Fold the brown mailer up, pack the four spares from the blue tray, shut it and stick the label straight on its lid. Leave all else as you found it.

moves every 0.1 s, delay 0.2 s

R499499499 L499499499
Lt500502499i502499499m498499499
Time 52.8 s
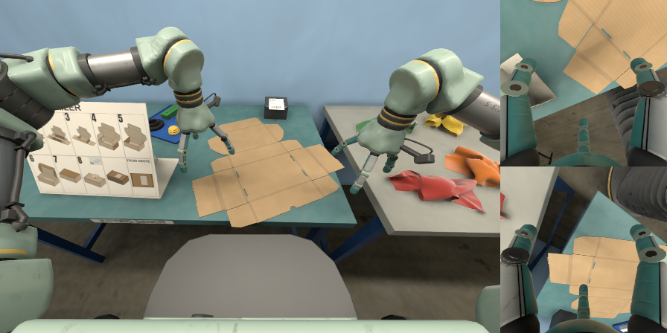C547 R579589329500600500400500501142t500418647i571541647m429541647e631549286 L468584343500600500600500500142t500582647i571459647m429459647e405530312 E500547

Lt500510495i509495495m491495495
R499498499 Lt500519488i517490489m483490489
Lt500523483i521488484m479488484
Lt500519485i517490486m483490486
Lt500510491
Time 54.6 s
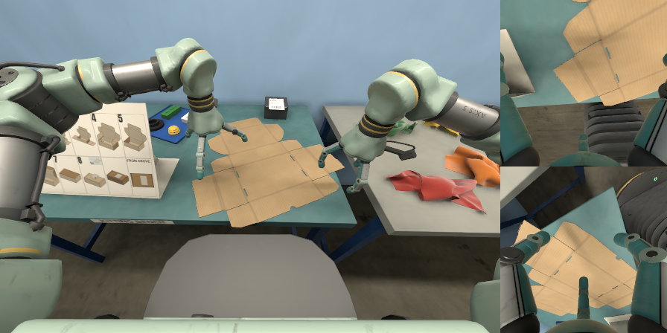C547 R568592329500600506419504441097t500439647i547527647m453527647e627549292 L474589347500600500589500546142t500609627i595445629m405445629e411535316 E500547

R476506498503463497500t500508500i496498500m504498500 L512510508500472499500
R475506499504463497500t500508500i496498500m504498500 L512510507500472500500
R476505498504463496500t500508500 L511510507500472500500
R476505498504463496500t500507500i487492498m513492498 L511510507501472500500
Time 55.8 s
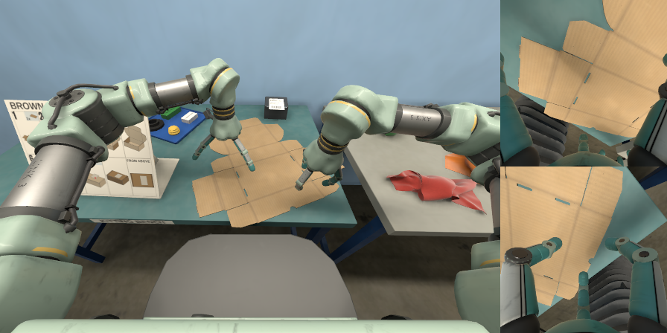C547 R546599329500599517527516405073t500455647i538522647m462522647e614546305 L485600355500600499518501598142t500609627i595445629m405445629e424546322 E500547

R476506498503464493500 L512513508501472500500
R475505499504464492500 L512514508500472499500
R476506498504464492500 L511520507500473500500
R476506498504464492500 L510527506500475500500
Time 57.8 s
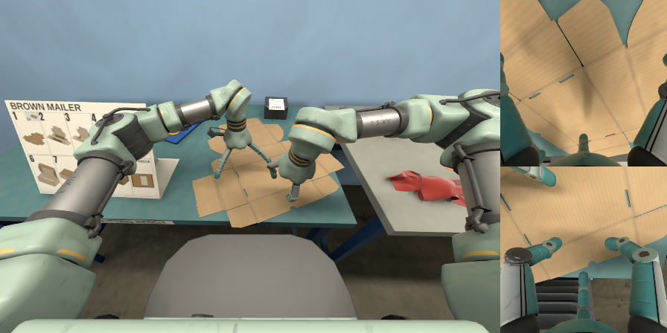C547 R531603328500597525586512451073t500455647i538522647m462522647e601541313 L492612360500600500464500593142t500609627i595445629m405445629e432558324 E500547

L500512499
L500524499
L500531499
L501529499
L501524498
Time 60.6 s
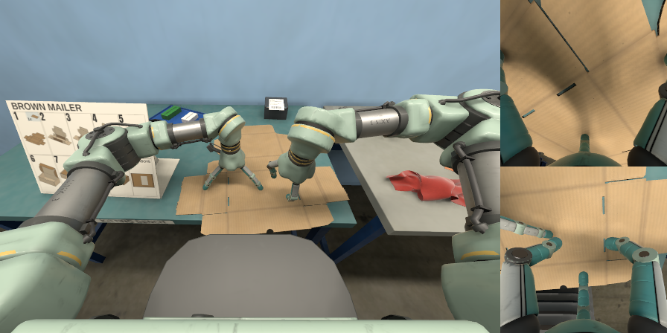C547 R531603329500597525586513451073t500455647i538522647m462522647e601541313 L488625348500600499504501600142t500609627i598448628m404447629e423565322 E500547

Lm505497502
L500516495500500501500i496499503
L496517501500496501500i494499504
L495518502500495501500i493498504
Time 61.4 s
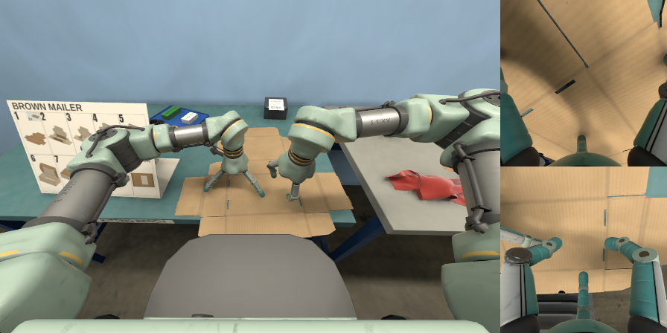C547 R531603329500597525586513451073t500455647i538522647m462522647e601541314 L490625346501600500507500600142t500609627i601448626m405440627e423566323 E500547

Li489497506m505504505
L496517499i488497506m505505505
L496517500i487497506m505506505
L496517501t500501500i487496506m506507506 B498500500
L496517503i486495506m506507506 B496499500
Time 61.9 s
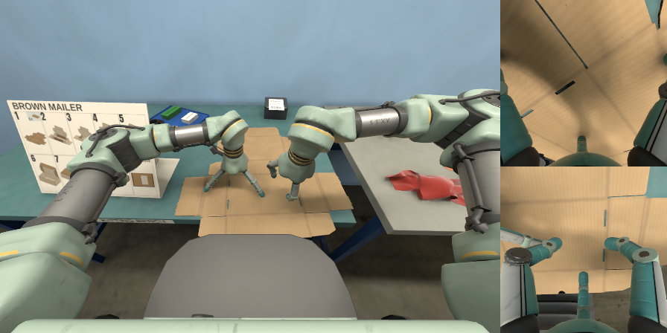C547 R531603329500597525586513451073t500455647i538522647m462522647e601541314 L490625346500600500508500600142t500609627i599447627m404441627e424566323 E500547

L496517504i486495506m506508506 B495499500
L496518506m506509507 B494499500
L496518508i486495506 B493499500
L495518509m506509507 B491498500
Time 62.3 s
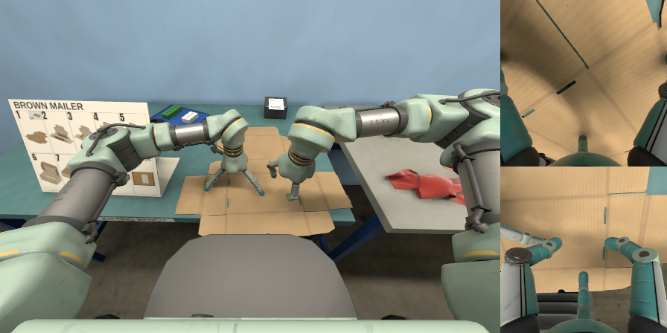C547 R531603329500597525586513451073t500455647i538522647m462522647e601541314 L489625347500600500508500600142t500610627i596445628m404443627e424565323 E500547

L495518511t500499501m507509507 B490498500
L495518512 B489498500
L495518513 B488498500
L495518515m508509507 B487497500
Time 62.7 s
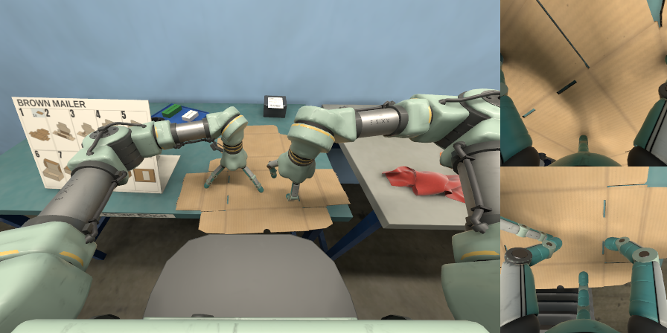C547 R531603329500597525586513451073t500455647i538522647m462522647e601541314 L489625351500600499509501600142t500610626i596445628m403444627e425565323 E500547

L494518515t500498501 B486497500
L494518517m508509507 B486497500
L494518517 B485497500
L494518518t500498502 B484497500
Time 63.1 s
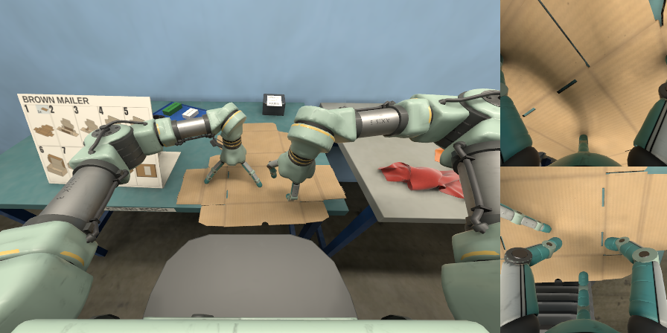C547 R531603329500597525586513451073t500455647i538522647m462522647e601541314 L488625357500600499508501600142t500610627i595444628m404444628e426564324 E500547

L494518519 B484497500
L494518519t500497502m507509507 B484497500
L494518520 B483497500
L494518520i488498506 B483497500
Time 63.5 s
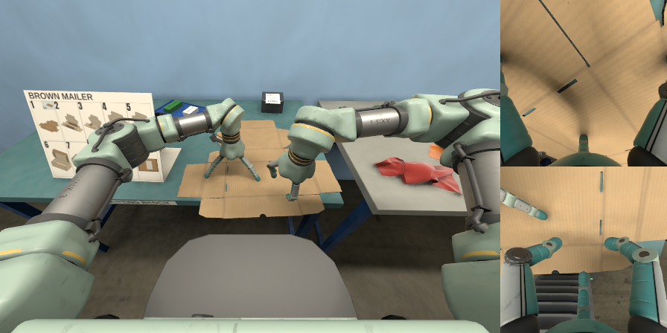C547 R531603329500597525586513451073t500455647i538522647m462522647e601541314 L487625364500600499508501600142t500610626i595444628m405445629e429563324 E500547

L494518520 B483497500
L494518520t500496502 B483497500
L494518519i488499506 B483497500
L494518519i489499506 B484497500
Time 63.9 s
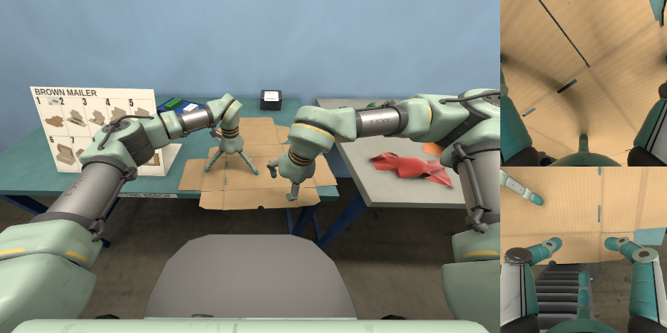C547 R531603329500597525586513451073t500455647i538522647m462522647e601541314 L485625371500600499508501600142t500610627i595443628m404445628e432562325 E500547

L494518518 B484497500
L494519518i489500506 B485497500
L494518517 B486498500
L495519516 B486498500
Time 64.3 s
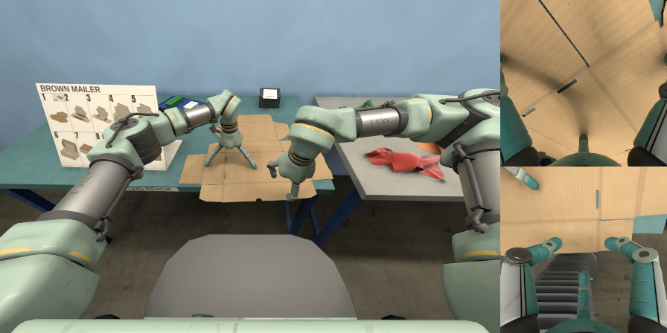C547 R531603329500597525586513451073t500455647i538522647m462522647e601541314 L484625378500600499508501600142t500609627i595444628m404445628e437561326 E500547

L494519515i490500506 B487498500
L494518514i490501506 B488498500
L495519513 B489498500
L495518512 B490498500
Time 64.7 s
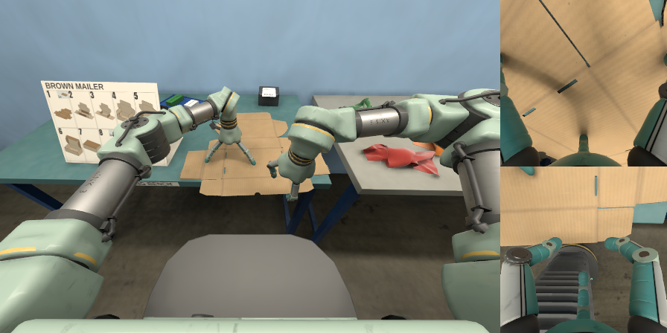C547 R531603329500597525586513451073t500455647i538522647m462522647e601541314 L483625383500600499508501600142t500609627i595444628m404445628e443561327 E500547

L495519510 B492498500
L495519509i490501506 B493498500
L496519507t500497502i491502506 B494499500
L496518506 B495499500
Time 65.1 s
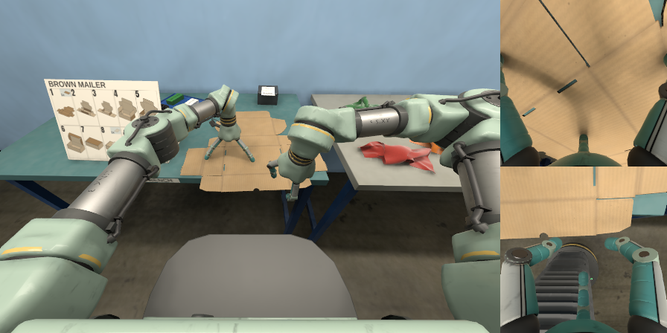C547 R531603329500597525586513451073t500455647i538522647m462522647e601541314 L482625387500600499508501600142t500609627i595444628m404445628e448560327 E500547

hold
L497519503 B498500500
Li491502506
Li491503506
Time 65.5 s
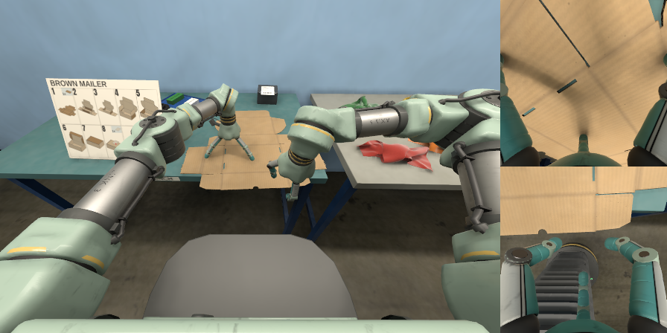C547 R531603329500597525586513451073t500455647i538522647m462522647e601541314 L482625389500600499508501600142t500609627i595444628m405444628e451560327 E500547

hold
Lt500498502
hold
Li492504506m506510507
hold
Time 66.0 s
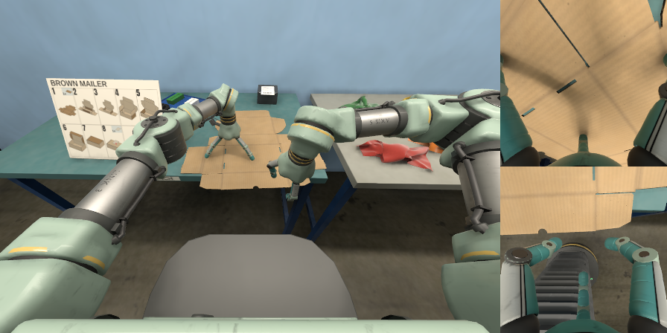C547 R531603330500597525586513451073t500455647i538522647m462522647e601541314 L482625389500600499508501600142t500609627i595444628m405444628e451560327 E500547

L497518500501496500500
hold
hold
Lm506511507
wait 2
L499507500500500500500i492504506
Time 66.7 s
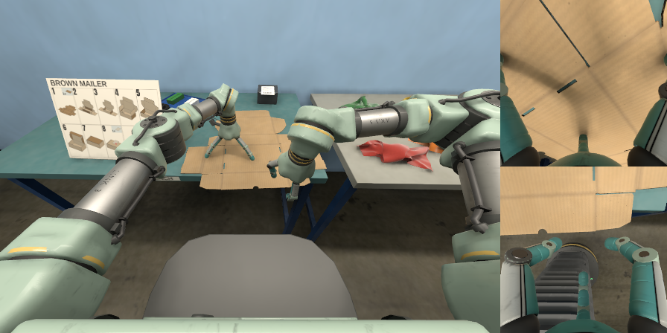C547 R531603329500597525586513451073t500455647i538522647m462522647e601541314 L482625389500600499507501600142t500609627i595444628m405444628e451560327 E500547

L499513500
L499514501i492504506
L500515499501499500500
L500515491501500500500t500497502i494505506
L500515482501502500500m506508506
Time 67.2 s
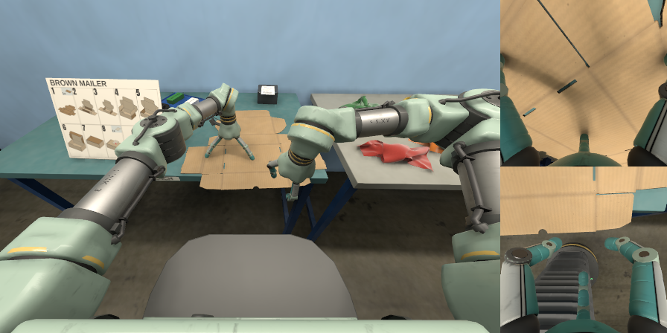C547 R531603329500597525586513451073t500455647i538522647m462522647e601541314 L482624389500600499509501600142t500609627i594444629m404447629e451560327 E500547

L500515472501503500500m506506506
L500515463501504500500m505505505
L500515457501505500500m506499504
L500515454501506500500i493501505m507498504
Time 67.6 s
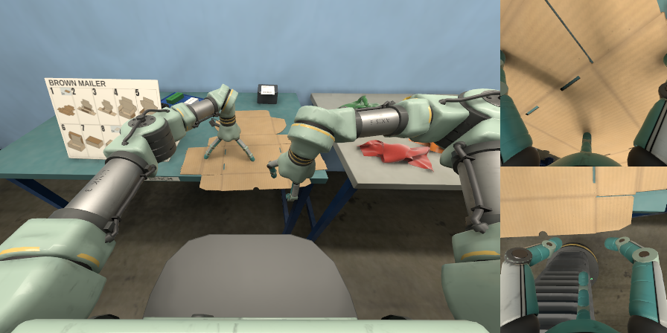C547 R531603329500597524586513451073t500455647i538522647m462522647e601541313 L482624383500600499511501599142t500609627i596447629m404453630e442560326 E500547

L499515457501506500500m507496504
L499515461501506500500i493500505m506495503
L499515472m506495503
L499515483t500498502i493500505m506498504
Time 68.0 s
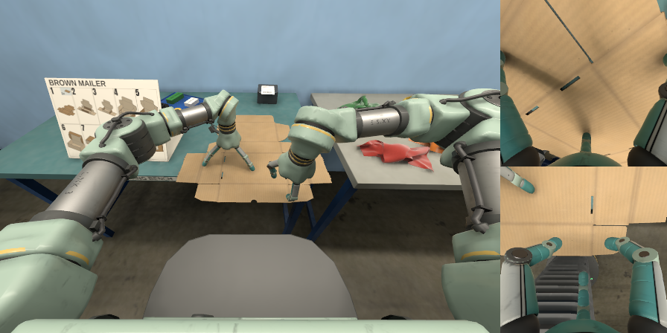C547 R531603329500597525586513451073t500455647i538522647m462522647e601541313 L483624372500600499517501599142t500608627i596446629m403450629e431561325 E500547

L498517494501500500500m506498504
L498518501500498500500i492499505m507497504
L498518502501497500500t500498502
Lm508498505
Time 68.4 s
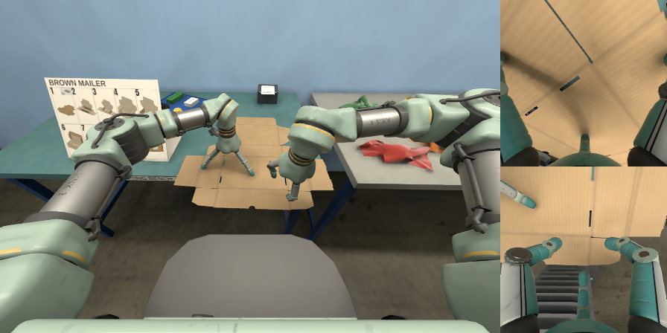C547 R531603329500597525586513451073t500455647i538522647m462522647e601541313 L483625369500600500518500598142t500609627i596446628m403446628e429561324 E500547

hold
hold
Li491501506
Lt500499501m508503506
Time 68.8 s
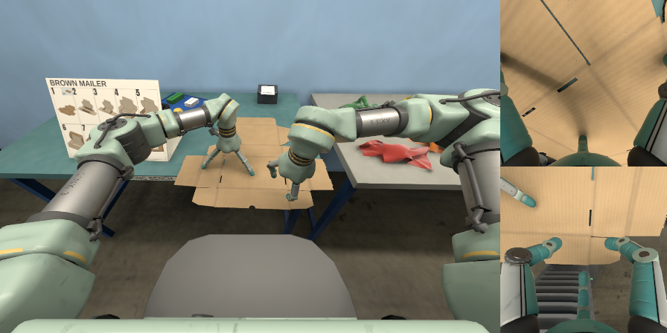C547 R531603329500597525586513451073t500455647i538522647m462522647e601541314 L483625371500600500517500599142t500608627i596444628m404442627e430561325 E500547

R498502499501500500500 Lm508503507
R490514493506501499500 Li491502507m508504507
R482527485512502499500 Lm508504507
R477534480515503499500 Lm508505507
R476535479515503500500
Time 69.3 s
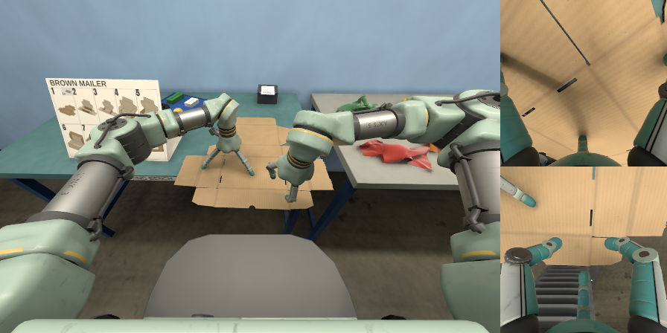C547 R529606328501596529586514451073t500455647i538522647m462522647e598543316 L483625371500600500517500599142t500609627i596444627m404442627e430561325 E500547

R479530482513502501500 L497518498500499500500i490503507m508506507
R482525486511502501500e459510514 Lt500500501m508506507
R488518496510501500500e471499511 L497518498i490503507
R494512507508500500500e480490505 Li490503507m508506507
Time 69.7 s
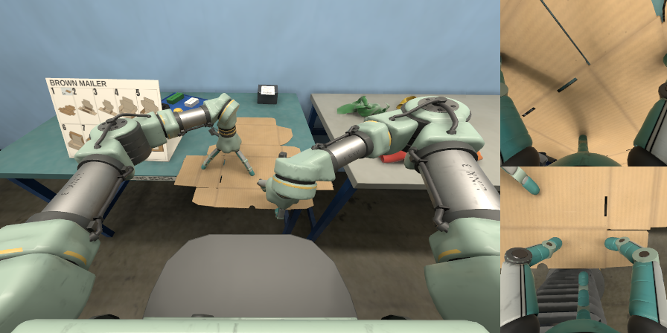C547 R523616322502590543585522451073t500455647i538522647m461522647e585548322 L483625371500600500517500599142t500609627i596444628m404444628e430561325 E500547

R498506516e493484501
R500500519
R500489515501500500500 Li490502507
R500479510 Lt500498501
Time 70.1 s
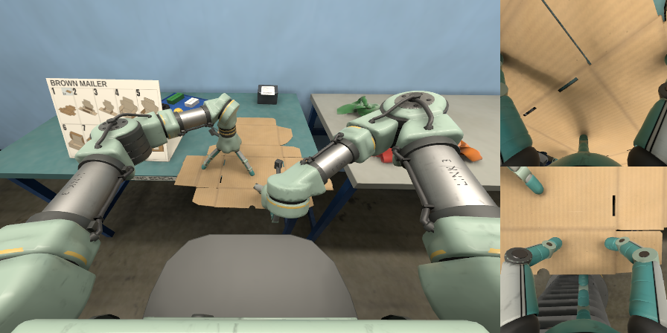C547 R522620326502587550585525453073t500455647i538522647m461522647e580545323 L483625371500600499517501598142t500610627i596445628m404444628e430561325 E500547

R500469509 Lt500498502m509506508
R500464512
R500464519498500500500m504498499
R500466526496500500500m506497499 Lt500498502
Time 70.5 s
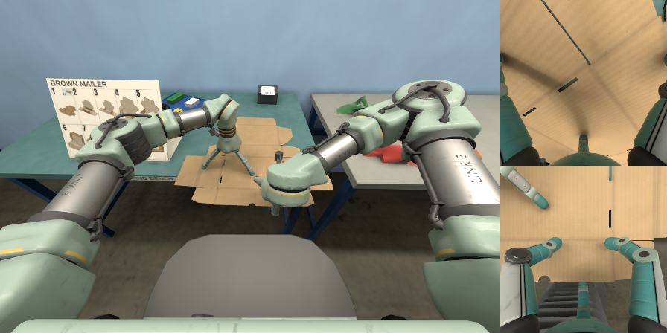C547 R522612329502587550585525453077t500455647i538522647m456525647e583539322 L483625371500600499517501598142t500610627i596445628m404444628e430561325 E500547

R501471534494500500500m508496499 Li489503508
R501477539494500501500m510495499
R501484543m512493499 Lm510506508
R501493545m513492499 Lt500497502
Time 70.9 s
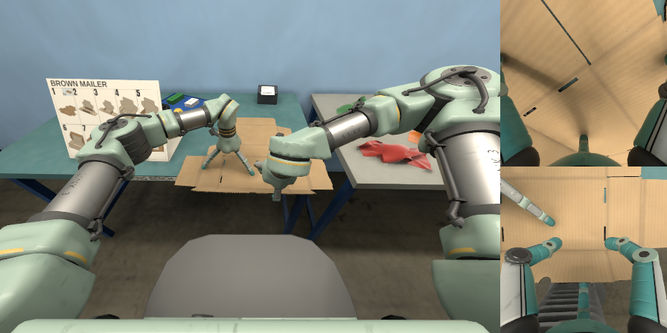C547 R522603337502589546585522452079t500455647i538522647m455527647e588534319 L483625371500600499517501599142t500610627i596445628m404445628e430561325 E500547

R501502544500500500500m513492499
R501510541502500500500m511493499
R501516535503500500500m510494499 Lm510506508
R501520530504500500500
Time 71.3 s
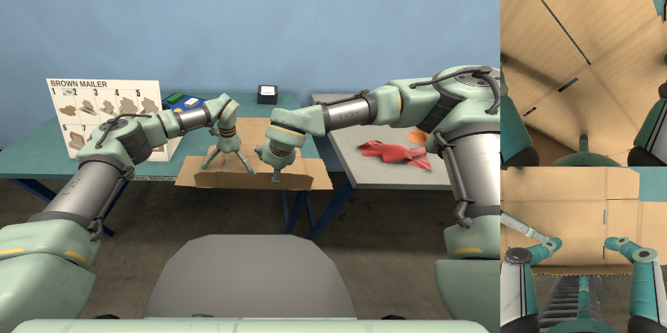C547 R523603350502590544585522451074t500455647i538522647m461523646e589535319 L483625371500600499517501599142t500609627i596444628m404445628e430561325 E500547

R501522524m508494499
R501523519m507495499
R501523516 Li489504508
R501523514m503496502
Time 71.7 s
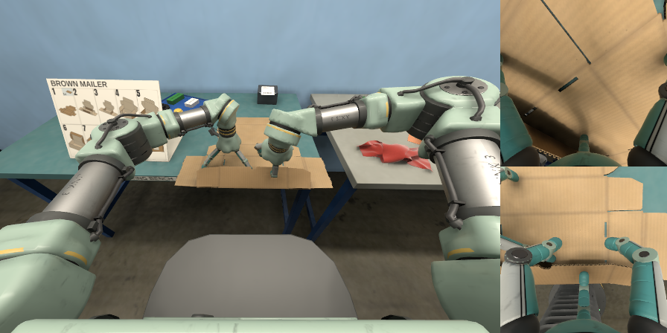C547 R523607357502589545585523452071t500455647i538522647m465522644e589539320 L483625372500600499516500599142t500609627i596444628m404447629e431561326 E500547

R501520512m501497503 Lm511502507
R501516510m498498505 Lm510501507
R501507507501501499500m496499507
R501496503499501499500m494500508 Lm510500506
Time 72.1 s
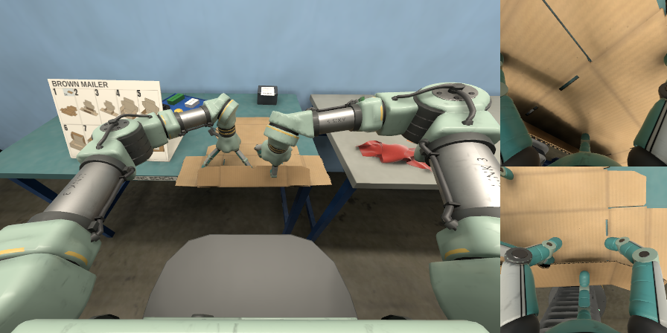C547 R523609358501590544585523452068t500455647i538522647m469520641e589541321 L483625372500600499515501599142t500609627i596445628m404449630e431562326 E500547

R501487493494501500500m492500508 Li489503508m510499506
R500480481489501500500m491501506 Lm511499506
R499475469485500500500m490501504 Lm511498506
R498471462483500500500m493502502
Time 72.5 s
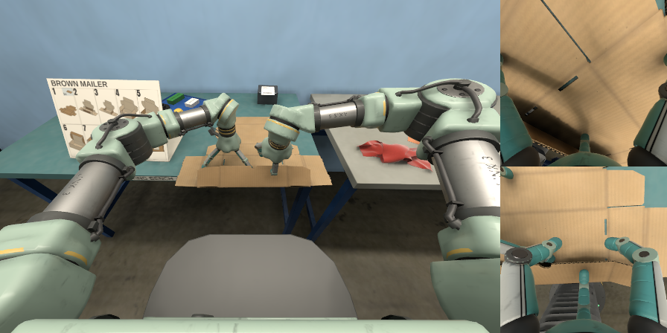C547 R523606356501592538584519450071t500455647i538522647m464520649e589538319 L483625371501600499515501599142t500609627i596444628m404447629e430561325 E500547

R498468463484500500500m496501500 Lm510498506
R498468467486500501500m500501499
R498475477490500501500m503501497 Li488505509m510498506
R499485486m504501497
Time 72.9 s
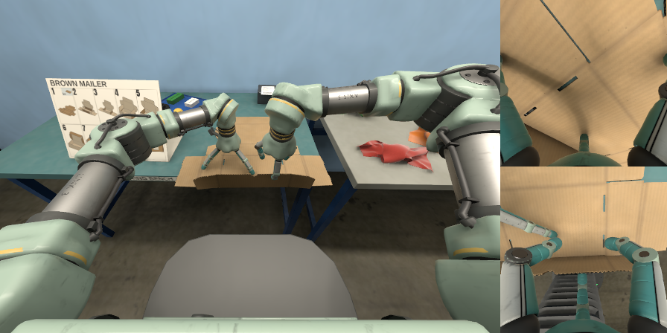C547 R522597344501597523584511448076t500455647i539522647m457522650e590532317 L483625371500600499515500599142t500609627i596444628m404446629e430561325 E500547

R499493494497500500500 Lm511498506
Rm501500499 Lt500499502
hold
Li488506509m511497506
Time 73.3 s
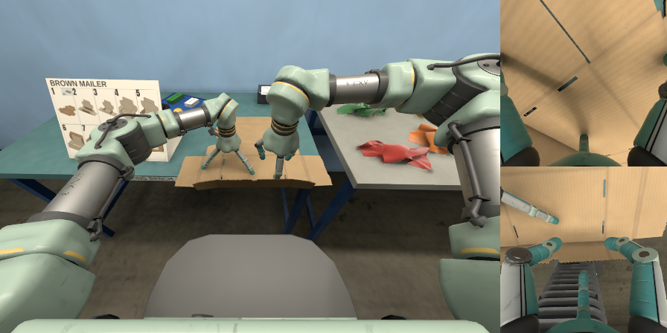C547 R522593340500598518584509447074t500455647i539522647m461523647e590530316 L483625371500600499515500599142t500609627i596444628m404446629e430561325 E500547

hold
hold
R500501502 Li487505509
Lt500498501m510497506
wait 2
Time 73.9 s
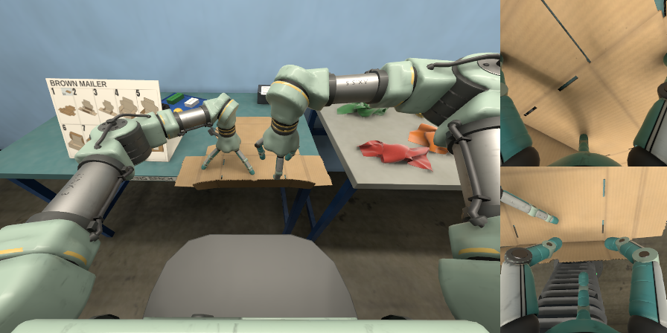C547 R522594341501598517584509447074t500455647i539522647m461523647e590530317 L483625371500600500515500599142t500609627i596445628m404445628e430561325 E500547

hold
Li488506509
Lm511501508
Lt500499501m512502508
R505500499500506501500t500492500i507505500m493504500
R517501495500516503500t500484500i515509500m486508500 Li488507509m512503508
R528502492499526504500t500477500i521512500m480512500
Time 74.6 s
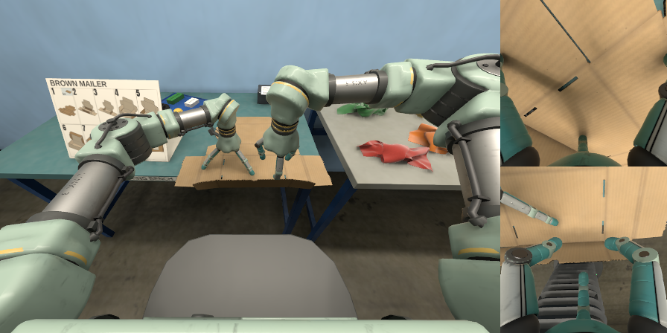C547 R523594341501598517584509446076t500454647i540523647m460523647e590530316 L483625371500600500515500599142t500609627i596445628m405443628e430561325 E500547

R535502490499532505500t500474499i524513499m477513499
R538502490499534506500t500478499i520511499m480512499 Lm510503507
R538502490499535506500t500487500m487507499
R538502489499535506500t500494500 Li487505509
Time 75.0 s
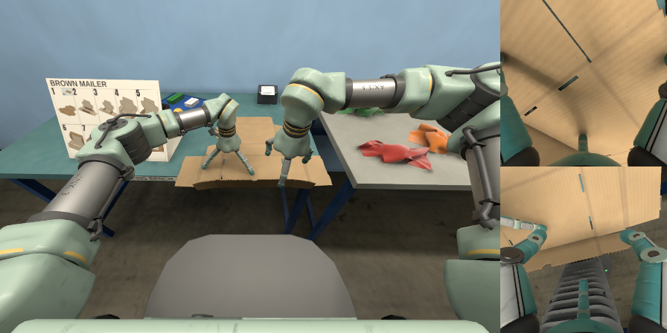C547 R532594338501599517563512424136t500424647i566538647m435538647e600533313 L483625371500600499515501599142t500609627i596445628m405444628e430561325 E500547

R538503489499535506500 Lm510503507
R539502489499536505500
R539502489499536505500 Lm509504507
R539502489499536505500
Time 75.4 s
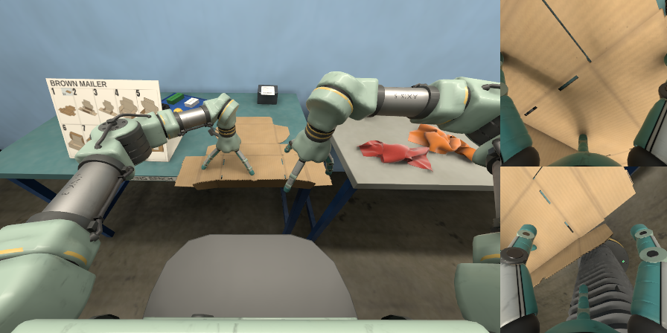C547 R544595335500599516529515406142t500418647i571541646m429541646e611537306 L483625371500600499515501599142t500609627i596445628m405444628e430561325 E500547

R538502490499536505500
R538504489499535505500 Li487505509
R538506489498535505500
R536515490499534505500
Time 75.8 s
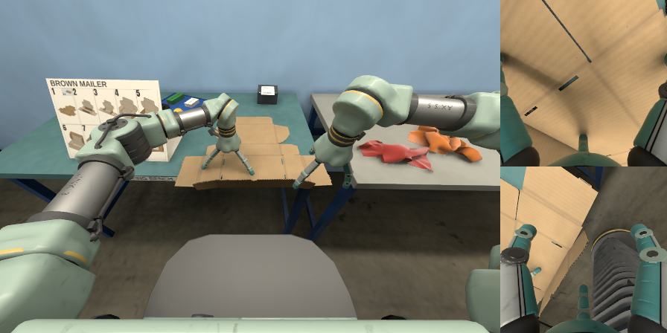C547 R557596331500599515490515402142t500418646i571541646m429541646e622540298 L483625371500600499515501599142t500609627i596445628m405444628e430561325 E500547

R533528491499531504500 Lt500498502
R526539493499525503500 Lm509504508
R516546495
R508545497499508501500 Li487504509
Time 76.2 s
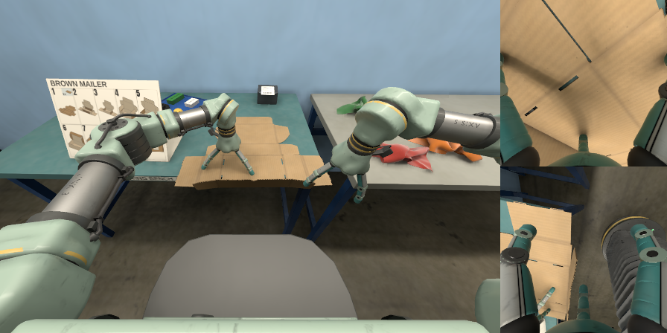C547 R567603328500599514457512411142t500418646i571541646m429541646e630547289 L482625371500600499515501599142t500610627i596445628m404444628e430561325 E500547

R502541499 Lm510505508
R503529506501501500500 Lt500497502
R509513518502500500500 Li488505509m511505509
R511499530
